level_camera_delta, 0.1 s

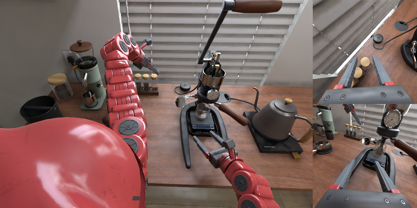R 183 540 387, -27 34 90, 95 -5 31, 60. L -13 484 768, 49 77 42, 65 0 -76, 46. Camera 637, 0 69 73, 100 0 0

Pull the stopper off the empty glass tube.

R500500500 L500500500
